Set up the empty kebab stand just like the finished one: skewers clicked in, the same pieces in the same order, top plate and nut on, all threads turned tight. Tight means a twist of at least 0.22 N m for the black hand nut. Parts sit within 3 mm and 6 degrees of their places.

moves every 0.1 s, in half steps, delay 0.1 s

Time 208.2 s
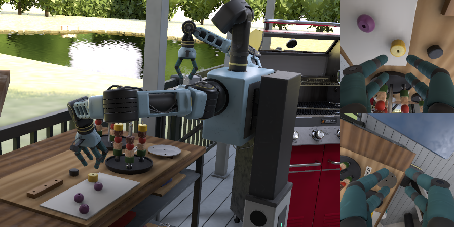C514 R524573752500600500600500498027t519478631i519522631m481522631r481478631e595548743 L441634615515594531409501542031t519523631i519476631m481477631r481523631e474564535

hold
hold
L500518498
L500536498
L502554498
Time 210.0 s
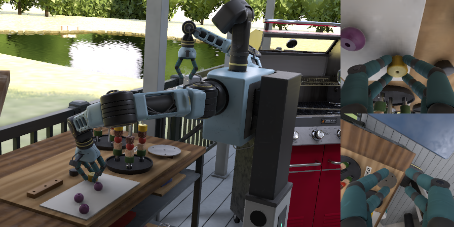C514 R525573752500600500600500498027t519478631i519522631m481522631r481478631e595548743 L441646615515594531409500542017t519516630i519484630m481484630r481516631e472567537

L521394519t499497499r500493498e507468491
L532388533m500506498
L542386543t500497499i500506498r500494498
L547386549
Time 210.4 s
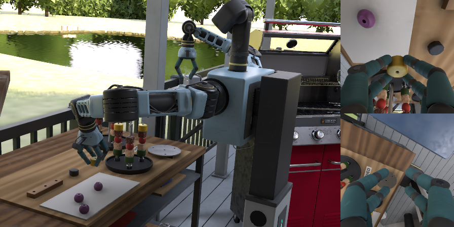C514 R525573752500600500600500498027t519478631i519522631m481522631r481478631e595548743 L444631617514594531409500542018t519517630i519483631m481483631r481516631e474563535

L549388552
L551390554
L558398559
L565412568e481458546
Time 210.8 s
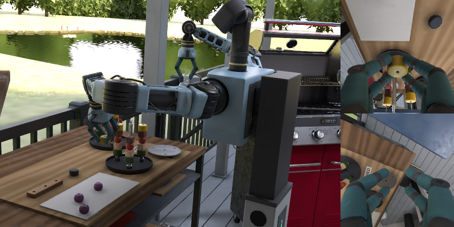C514 R525573752500600500600500498027t519478631i519522631m481522631r481478631e595548743 L451612625514594531409500542018t519517630i519483631m481483631r481517631e473557537

L573434578e478460555
L577458582e478458564
L573478578e478470564
L561492564
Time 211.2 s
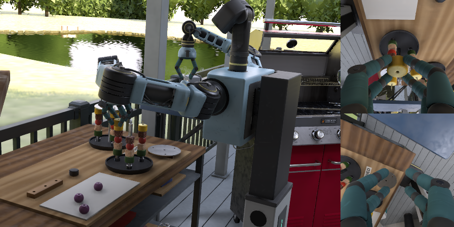C514 R525573752500600500600500498027t519478631i519522631m481522631r481478631e595548743 L462600637514594531409500542018t519517630i519483631m481483631r481517631e470551545

L544498543
L525502522
hold
hold
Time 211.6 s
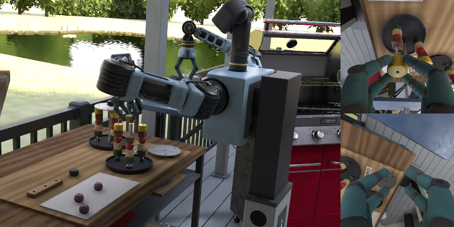C514 R525573752500600500600500498027t519478631i519522631m481522631r481478631e595548743 L471599646514594531409500542018t519517630i519483631m481483631r481517631e467548553

hold
hold
L500504498
L502510498
L503522496
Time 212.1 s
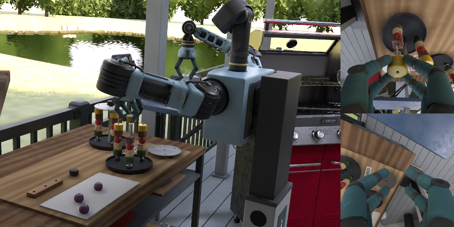C514 R525573752500600500600500498027t519478631i519522631m481522631r481478631e595548743 L471599647515594531409500542018t519517630i519483631m481483631r481517631e467548553

L503534496
L503548496
L502558498t500498500i500504499m500504499r500495499
L502558498t500499500i500501500m500501500r500498500
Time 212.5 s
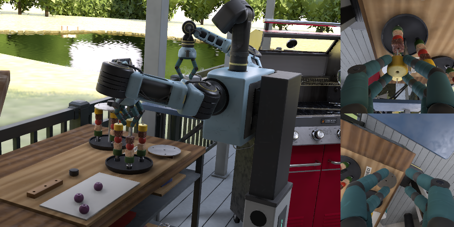C514 R525573752500600500600500498027t519478631i519522631m481522631r481478631e595548743 L471604647515594531409500542018t519517630i519483631m481483631r481517631e467550553

L502552498t500501500i500499500m500499500r500501500
L502534498t500503500i500497500m500497500r500503500
hold
hold
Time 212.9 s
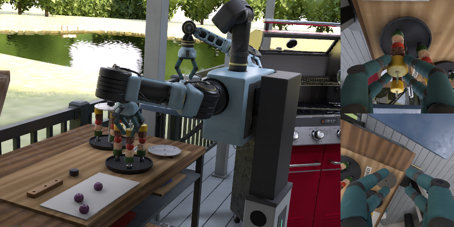C514 R525573752500600500600500498027t519478631i519522631m481522631r481478631e595548743 L471613647515594531409500542021t519519631i519482631m481482631r481518631e466553553

hold
Li500499500m500499500r500501500
Lt500501500m500498500
R493506491 L500484498i500499500r500501500
R479516477500498500500 L501458496i500499500
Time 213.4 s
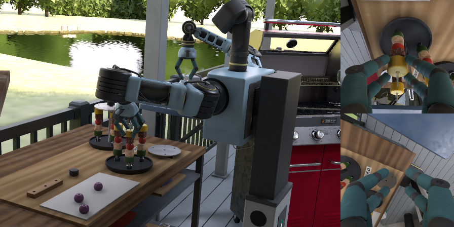C514 R525573752500600500600500498027t519478631i519522631m481522631r481478631e595548743 L471614647515594531409500542025t519521631i519480631m481479631r481521631e466553553

R463532460500494500500 L517440496494492501500t499501500i500498500m500499500r500501500
R449544446500492500500 L541436494485478504500i500499500r500501500e506454517
R438554438500490500500 L572452490473462504500e507436537
R435562436500490502500 L595472490465450505500e505430559
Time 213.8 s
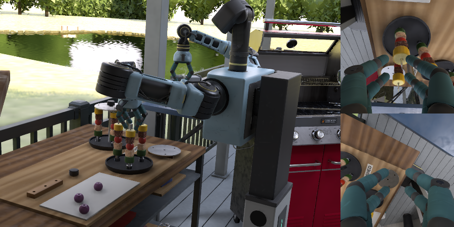C514 R518579746501600500600499501027t519478631i519522631m481522631r481478631e591548743 L474605646512595528407501536028t518522631i519478631m481478631r481522631e467550554

R436570438500492502500 L606494493459442506500
R442580443500492502500 L607508502456438508500
R451590450 L598526519463444507500
R461598462500496502500 L591544542475462504500
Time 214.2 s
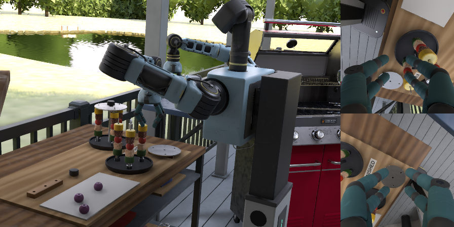C514 R508590737501600500600499506027t519478631i519522631m481522631r481478631e583549743 L491604645502600508400501504028t518522631i519478631m481478631r481522631e468538566

R474606472 L577560564488480502500
R483610479500498502500 L565570582496492499500
R492614487 L549576592
R497614493500498502500 L538582599
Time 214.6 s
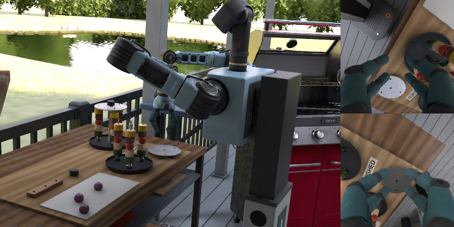C514 R503608732501600500600499508027t519478631i519522631m481522631r481478631e579553743 L503613655499600499400499491028t518522631i519478631m481478631r481522631e470536588

R501612496 L526586597
R503606496e492528501 L514588595
R503592496 L506578582
R503574496 L499566564
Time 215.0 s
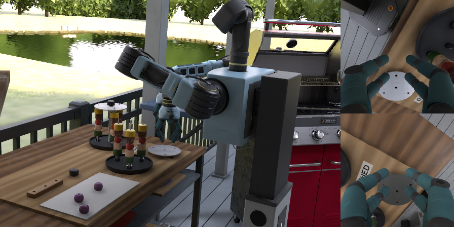C514 R503626732500600500600500508027t519478631i519522631m481522631r481478631e577559744 L507627671500600498400500491028t518522631i519478631m481478631r481522631e474544607

R501550496 L498544544
L496524524
hold
R502500498
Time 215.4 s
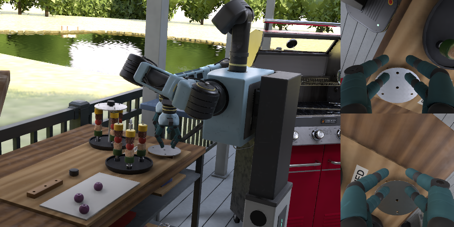C514 R503635732500600500600500508027t519478631i519522631m481522631r481478631e576562744 L507635679500600499400500491028t518522631i519478631m481478631r481522631e477551615

hold
hold
R501520496 L500522500
R499542492 L500542500
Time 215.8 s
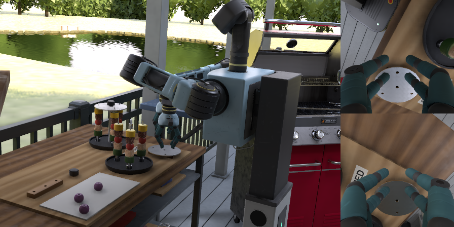C514 R503635732500600500600500508027t519478631i519522631m481522631r481478631e576562744 L507635679500600500400500491028t518522631i519478631m481478631r481522631e477551615

R499562490 L500562502
R501566492 L498566502
R501562492 L500562502
R501552492 L500554502e510526518
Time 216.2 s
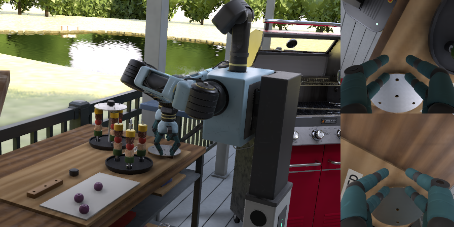C514 R502644731500600500600500508027t519478631i519522631m481522631r481478631e574565744 L507644680500600499400500491028t518522631i519478631m481478631r481522631e478555617

R502536488 L501536504
R502520486 L501522508
R502508484 L498508512
R502502484 L498502512
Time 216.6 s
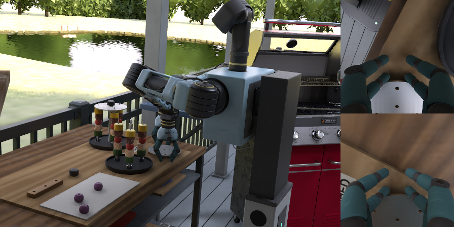C514 R503651730500600500600500508027t519478631i519522631m481522631r481478631e573567743 L507651681500600500400500491028t518522631i519478631m481478631r481522631e479559619

R502500486
hold
hold
hold
R501482490 L500480502
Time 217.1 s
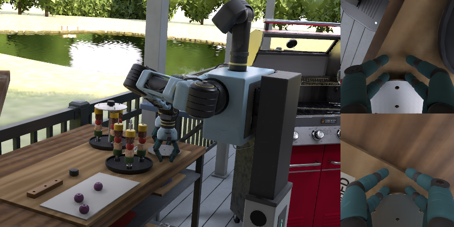C514 R503651729500600500600500508027t519478631i519522631m481522631r481477631e573567743 L507651682500600499400500491028t518522631i519478631m481478631r481522631e480560620

R501464490 L500462502
R502446488r500501499 L500446502
R500436488m500499499 L500436500
R496426483r500502499 L497424495m500501500
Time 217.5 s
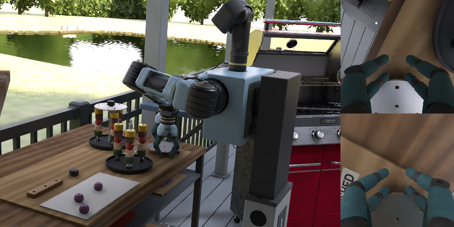C514 R503646729500600500600500508027t519478631i519522631m481522631r481477631e574566743 L506646682500600499400500491028t518522631i519478631m481477631r481522631e480557619

R493414479 L491412493
R489404476 L488404488
R488398474 L488398486r500499499
R490396472 L488394486
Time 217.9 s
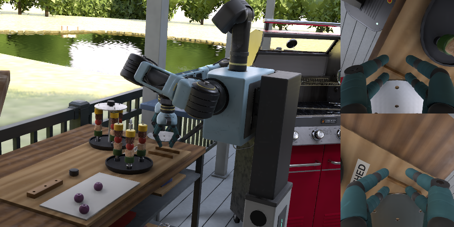C514 R501632727500600500600500508027t519478631i519522631m481522631r481477631e575562744 L505632680500600499400500491028t518522631i519478631m481477631r481522631e478550615

R490394472r500502500e485458492 L488392486m500502500
R490394474 L486392486
R488394472 L486394484
R481400463m500498500 L481400475
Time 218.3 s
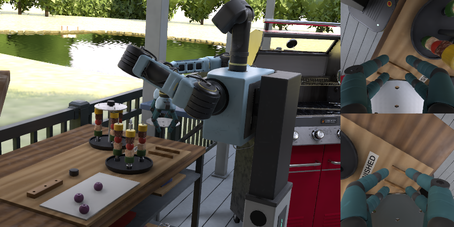C514 R499616725499600500600501508027t519478631i519522631m481523631r481478631e574556743 L503616678500600500400500492028t518522631i519478631m481478631r481523631e476542609

R473408451 L473408466
R461428436500498498500 L459428447r500498500
R451448422 L449448434
R442470413 L442470425
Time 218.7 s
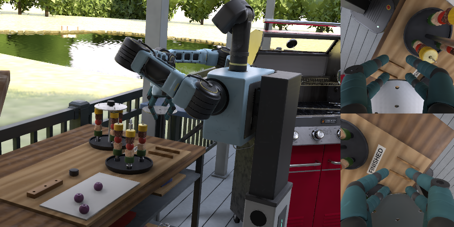C514 R494602718500600500600500508027t519478631i519522631m481523631r481478631e569550740 L498602671500600500400500491028t518522631i519478631m481478631r481523631e474536601

R439484408 L439484420m500502499
R439494406 L439492420
R441498406 L439496418
R441498406498498502500m500497500 L439498420
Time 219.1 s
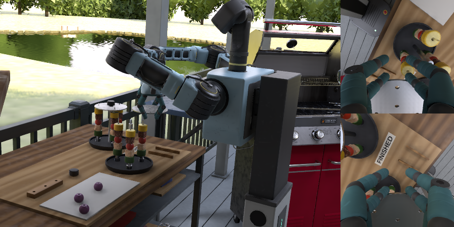C514 R484600705501600501600499509027t519478631i519522631m481523631r481478631e556548734 L488600658500600500400500491028t518522631i519478631m481478631r481523631e470536587

R441500408r500503500e428494441 L441500421
R444504413 L444504425r500497500
R449510420m500497499r500503499 L447508432
R458512429 L456512441
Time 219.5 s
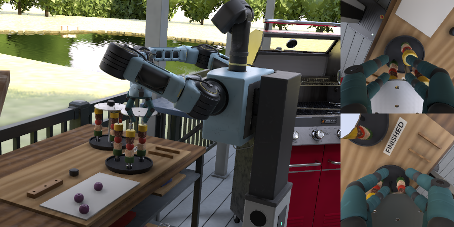C514 R474601692501600501600499509027t519478631i519522631m481522632r481478632e544547726 L478601645500600500400500491028t518522631i519478631m481478631r481522631e467538572

R466512440 L464512454
R480508461 L478508472
Lr500497499
R500500488r500503499
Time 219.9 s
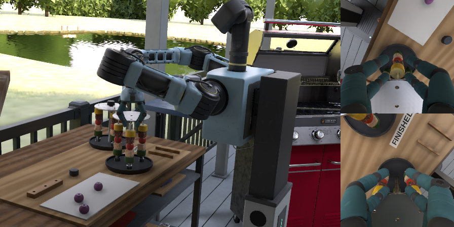C514 R468603684501600501600499509027t519478631i519522631m481522631r481478631e537548718 L472603637500600500400500491028t518522631i519478631m481478631r481522632e467541562

L503496505
hold
Rr500503499
Lr500498499
R503498492m500497499 L503498505m500503499
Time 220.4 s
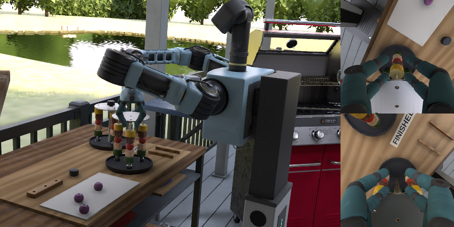C514 R468603684500600500600500509027t519478631i519522631m481522631r481478631e537548718 L472603637500600499400500491028t518522631i519478631m481478631r481522631e467541562

R505504495 L503504507e501494506
R505508495 L503508507
R505512495 L503510507
R505512493 L503510507m500503500
R505512493 L503510507502498500500
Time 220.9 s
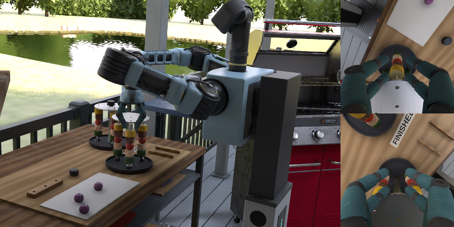C514 R468604684500600500600500509027t519478631i519522631m481522631r481478631e537549718 L472604637500600499400500491028t518522631i519478631m481478631r481522631e467541562

R503508492m500497499 L503508505
hold
hold
R505498493 Lr500497499
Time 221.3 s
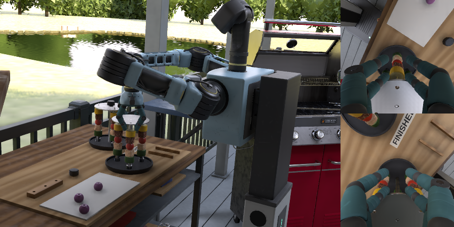C514 R468606684500600500600500509027t519478631i519522631m481522631r481478631e537550718 L472606637500600499400500490028t518522631i519478631m481478631r481522631e467541562

hold
L501496506
hold
Rr500503500
L503498505m500503499
R505504493 L503504505
R505510493 L503510505
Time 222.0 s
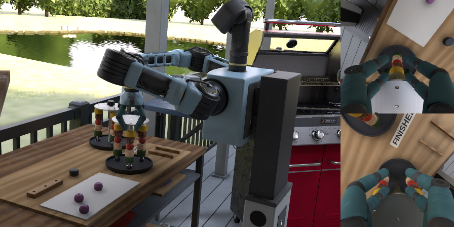C514 R468606684500600500600500509027t519478631i519522631m481522631r481478631e537550718 L472606638500600499400500490028t518522631i519478631m481478631r481522631e467542562

R505516493r500504499 L503514505
R503518492 L501516506
L501512506
R503506492
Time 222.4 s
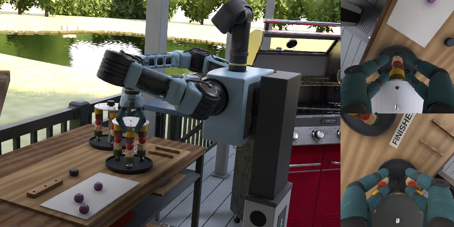C514 R468609684500600500600500509027t519478631i519522631m481522631r481478631e537551719 L472609637500600499400500490028t518522631i519478631m481478631r481522631e467542562

Lm500502498
hold
Lr500497500
hold
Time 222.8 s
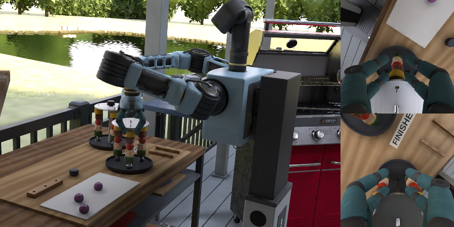C514 R468610684500600500600500509027t519478631i519522631m481522631r481478631e536551719 L472610637500600499400500490028t518522631i519478631m481478630r481522631e466543562

R504498499 L504496501m500503500
R503498508 L505496491
R501492520 L505492479
R499482532r500503499 L507486469m500503500
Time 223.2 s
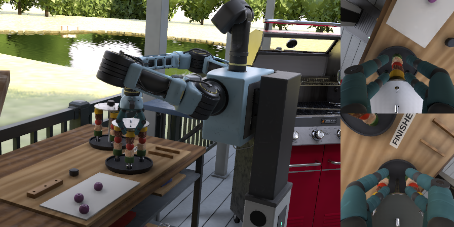C514 R468610685500600500600500509027t519478631i519522631m481522631r481478631e537551719 L472610637500600500400500490028t518522631i519478631m481478630r481521631e467543562

R505466545m500500501r500500499 L496478459500496500500t500502500i500498500m500499500r500502500
R518450557m500502501r500498501 L479474452500488500500m500497501r500503500
R537444566r500497501 L450484454500474500500r500503500
R561448568 L418506464498460500500r500502500
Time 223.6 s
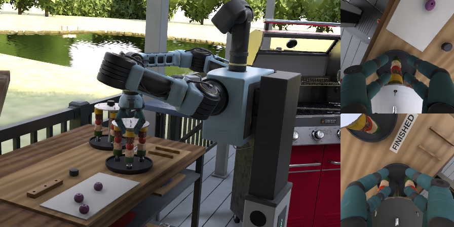C514 R468606691500600500600500509027t519478631i519522631m481521631r481480630e539550721 L471607631500600500401500488030t518523631i519477631m481479631r481521631e468543555

R579458566 L395528474498448500500
R587466567 L384542481498444502500m500499500
R591470566 L381550486500442502500e489516517
R591470566e588492549 L382556489500440502500
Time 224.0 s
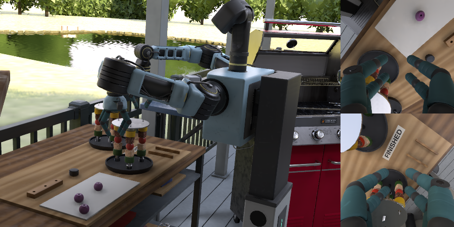C514 R479598702499600500600501509027t519478631i519522631m481521631r481478631e550547730 L456610626501600500407501464032t518524631i519476631m481477631r481523631e468547551

R594468564e589494543 L386564493500448502500
R592468564e589496537 L393574498499464504500
R592468564e586500531 L402584506499482504500
R592470564 L413590513499492504500
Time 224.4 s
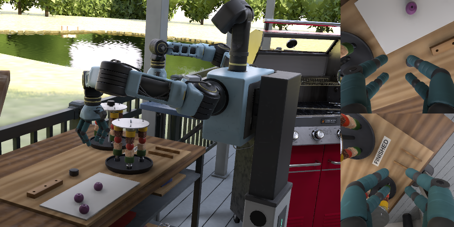C514 R493593712499600500600501509027t519478631i519522631m481522631r481478631e566546738 L437620625502600500421501438032t518524631i519476631m481477631r481523631e466550556

R584472559 L427584515
R572476549 L445570514
R553482536 L464548511
hold
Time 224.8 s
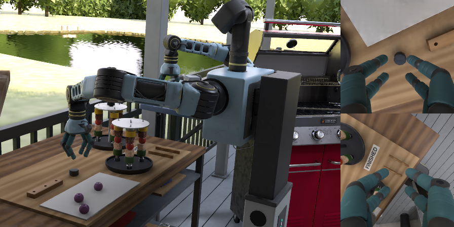C514 R507589722499600500600501509027t519478631i519522631m481522631r481478631e580547742 L424633628501600499424500436032t518524631i519476631m481477631r481523631e463556565

L494510501
hold
hold
hold
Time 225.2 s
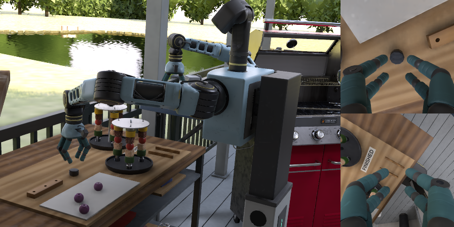C514 R511587725500600500600500509027t519478631i519522631m481522631r481478631e584548743 L421637628500600500423500436032t518524631i519476631m481477631r481523631e462558568

hold
hold
L502498500
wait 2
L504516499
L504536499
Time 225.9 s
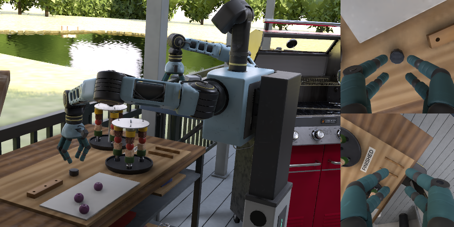C514 R511587725500600500600500509027t519478631i519522631m481522631r481478631e584548743 L421637629500600500423500436032t518524631i519476631m481477631r481523631e462558568

L505554497
L505560497t500495500i500505500m500505500r500495500
L503556496
L503548496i500505500m500505500r500495500
